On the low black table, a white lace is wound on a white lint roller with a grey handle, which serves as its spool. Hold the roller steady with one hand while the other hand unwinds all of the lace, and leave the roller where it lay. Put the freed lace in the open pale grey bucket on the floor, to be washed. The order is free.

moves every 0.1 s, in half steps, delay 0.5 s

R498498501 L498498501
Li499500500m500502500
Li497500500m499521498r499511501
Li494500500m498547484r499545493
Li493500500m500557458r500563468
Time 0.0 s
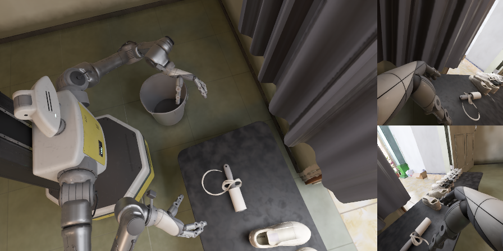C568 R496728261558568545559503420104t509490633i525612635m507613635r489613631e419707182 L496734379520558421403501476104t509510633i525388635m507387635r489387631e414758463

Lm501539455r501551444
Lm502515469r502522452
hold
Lm500501493r500500492
Lt500498501i499501500
R501498497t501503501i500497501m500496500r500496500 L500500496502502499500t501494501i500504501m500500497
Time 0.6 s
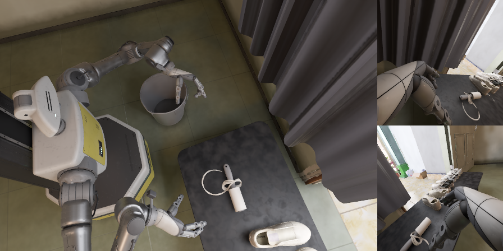C568 R496728261558568545559503420104t509490633i525612635m507613635r489613631e419707182 L496734379520558421403501476081t509510633i519387634m505438615r487435621e414758463

R504498496500498500500t501507501i500493501m500493500r500493500 L502502490504504496500t502491500i500506500
R512498492498494501500t502510500i500490500m500490500r500490500 L506504481512506492500t502490500i500507499
R520496486496490502500t502510500i500490499m500490500r500490500 L509508469517512489500t501494499i500507499
R529496478497486504500t501509500i500491499m500490500r500490500 L513512460522516487500t501495499i500508499
R537496477496482506500t501504500i500496500m500495500r500495500 L513514455526516485500t501493500i500509500
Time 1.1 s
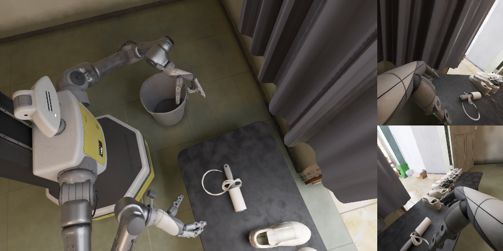C568 R496728261558568545559503420104t509490633i525612635m507613635r489613631e419707182 L496734379520558421403501476072t509510633i516390635m506453581r489457572e414758463

R545496473496480504500t501504500i500496500m500496500r500496500 L514514453526518485500t502491500i500510500
R545498473496480504500t500504500i500496500 L514516453526518485500t502490500i500510500
R546502475496478504500t501519499i499488500m500494499 L514516453527518482500t502489500i500510500e538490474
R545506477496478504500t500501500i500499500m500499500 L513516451527518482500t502489500i500510500e537492472
R545510482495478503500i500504500 L514518453525518483500t502491500i500511500e536488473
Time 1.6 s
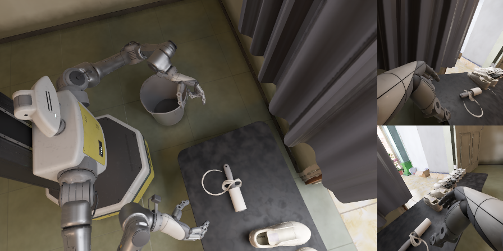C568 R501728258553570548565503424079t511503634i525598635m506599635r489599631e417713180 L498737372518567428402511486053t511497634i517403635m507453581r489457571e419756461

R543512487496478502500 L512516453525518483500t501493500i500511500e535486471
R542516490496478502500 L511518452525518483500t501493500i500504500
R539518494496478502500 L513518451526518485500t501492500i499504500
R540522500496476502500t500499500 L514520453528518484500t500492498i501512497m500500498r500499499
R538526503496476500500 L511520452525520483500t500502500i500501500m500500499r500499500
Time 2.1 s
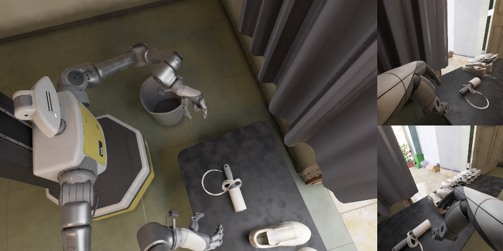C568 R513729252538575554579504439058t513516634i524588635m506592635r489595631e415716180 L502742359518581444404527508029t513482634i517419635m507453581r489457571e430753455

R538530508497478499500e527476509 L512520453525520483500t500501501i500498501m500500501
R537534511498478501500 L511520452525518483500t500498500i500501500m500500501
R536536513497478499500 L511522452525518483500t502479494i503520493m500500498r500500498
R535540516497478499500 L511522452525520483500t500499500i499498500m499500500r500501500e529492461
R533544521497478499500 L511522452525520483500t499505502m500500501e529480465
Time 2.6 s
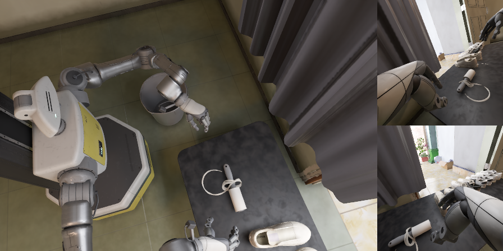C568 R524735249523579558591505458070t512508634i524594635m506594635r489595631e420712181 L507749346523590462413536533011t515469633i517432635m507453580r489457571e440748447

R531550527499476498500 L511524452524520481500e531460469
R529550530498476496500 L511524452524520481500e531448469
R526552534498478496500 L511526452523520484500e531446464
R525552537498480496500 L511524452523520484500e532440457
R525554537499480498500 L511526452525520483500e532432452
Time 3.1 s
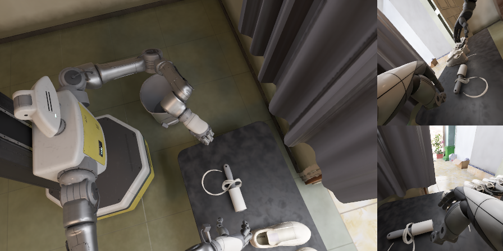C568 R534745252509580559598504479070t512508634i524594635m506594635r489595631e429711184 L511755334532593480427538557000t517460631i518442632m507453579r489456570e448743437

R522550534501482497500 L511526454525520483500e530424444
R519548533500484496500 L510528453523520484500e527426442
R517540529498486496500 L510528453523520484500e524430432
R514534524499488498500 L511530454523520484500e519430426
R509522518499492498500 L511528454522520482500e516436416
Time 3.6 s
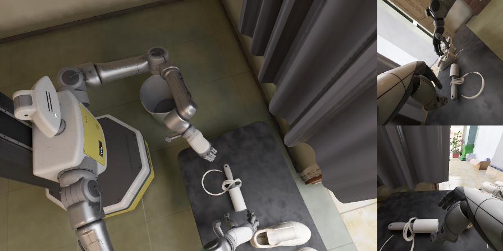C568 R542760260498581558600502501070t512508634i524594635m506594635r489595631e442730191 L515763320545589495446532578011t515469634i516430635m507453581r489457571e457729427

R505512511499496498500 L510528453524520481500e510438408
R503504505 L509528455523520484500e505450408
L509528460522518487500e500464415
L507520470517514489500e498478434
L504512480510510493500e498492461
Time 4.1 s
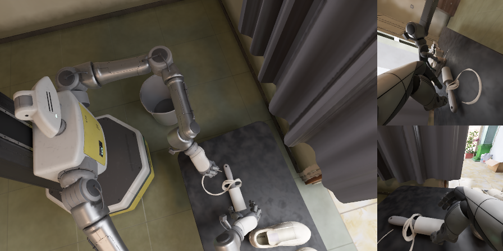C568 R547773269490582557599501517070t512508634i524594635m506594635r489595631e451744199 L520771308559581505467518592012t515469634i516430635m507453581r489457571e464709409

L502504490504506496500e500500478
hold
L497498499
hold
hold
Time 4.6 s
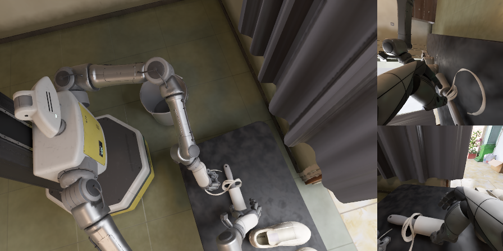C568 R548775270489582556598500518070t512508634i524594635m506594635r489595631e452745200 L523779297571570510484502599012t515469634i516430635m507453581r489457571e465696387

hold
hold
R496496502 L496496502
R496494502
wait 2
L500500500
R499504503 L504506503
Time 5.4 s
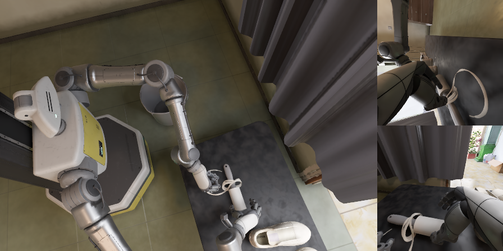C568 R548775270489582556598500518070t512508634i524594635m506594635r489595631e452745200 L524779295572568510487500599012t515469634i516430635m507453581r489457571e465696385

R499510507 L510516502
R497522513 L517530503
R495530516 L522538504
R495532516 L523536506
R497528513 L520526504499500498500
R496526511 L519520502
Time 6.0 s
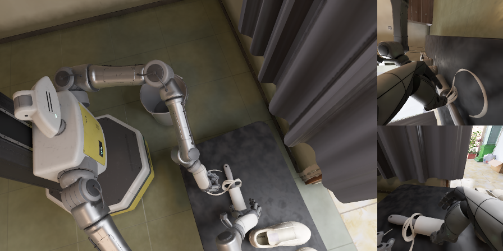C568 R548775270490582556598500518070t512508634i524594635m506594635r489595631e452745200 L524780296572568510487500599012t515469634i516430635m507453581r489457571e465696385

R496526509 L520518504
R496522506 L515514504
R498514505 L513510503
L507504501
R498500501 L501500502
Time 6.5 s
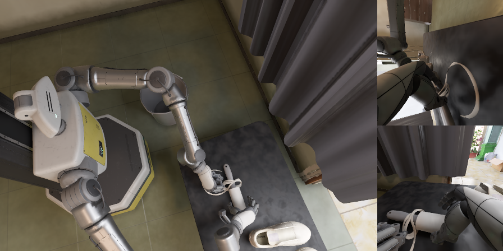C568 R547783274489582556598500518070t512508634i524594635m506594635r489595631e451750202 L530789296572568510487500599012t515469634i516430635m507453581r489457571e466704383

hold
Rt500503500i500496500m500497500r500497500 Lt500496500i500503500
Rt501506500i500493500m500493500r500493500 Lt501494500i501504500
Rt501509500i500490500m500490500r500490500 Li501504500
Rt502510500i500490500m500489500r500489500 Lt501495500i501504500
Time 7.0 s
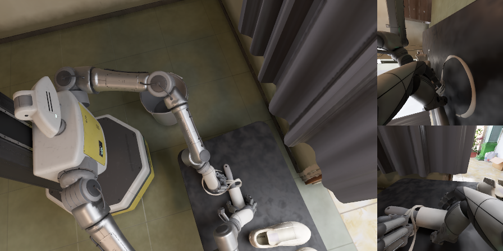C568 R547789275489582556598500518070t512508634i524594635m506594635r489595631e451753203 L534793297572568510487500599012t515469634i516430635m507453581r489457571e466707381

Rt501508500i500495500m500495500r500495500 Lt501496500i500504500
Rt500498500i500496500m500496500r500496500 Lt501496500i500504500
Rt501514498i500493499m500496499 Lt501496500i500504500
Rt503532492i499484496m500491497r500496499 Lt501496500i501504500
Rt505545485i498478494m500488496r500493499 Lt501496500i501505500
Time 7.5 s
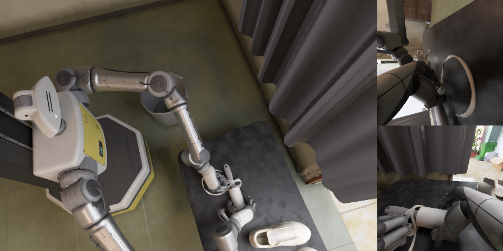C568 R547789275489582556598500518054t513515634i524585635m506585635r489586631e451753203 L534793297573568510487500599004t516464634i517434635m507453581r489457571e466707381

Rt504540487i498479494 Lt501496500
Rt504538488i498478495m500486497r500494499 Lt501496500i500505500
Rt503533491i499481496m500487497 Lt501495500i500505499
Rt502526494i499485497m500490498r500496499 Lt501494500i501506499
Rt501519496i499490498m500492498r500497499 Lt501494499i501506498
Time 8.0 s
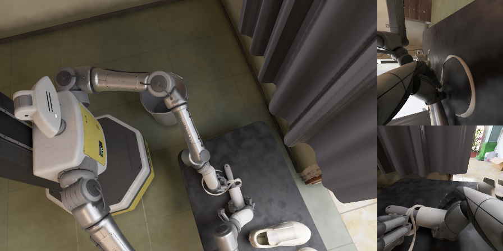C568 R547789275489582556598500518045t513519634i525579635m506582635r489582631e451753203 L534793297573568510487500599000t517457634i518441636m507453581r489457571e466707381

Rt500514498i499493499m500494499r500498500 Lt502480493i503519493m500500498r500499499
Rt500510498i500495499m500495499 Lt505463482i507534482m500500496r500500497
Rt500509499i500496499m500496499 Lt507449472i510544471
Rt500511498i500495499 Lt507451472m500500497r500500497
Rt501518497i499492499m500494499r500497499 Lt507451472m500500497r500500497
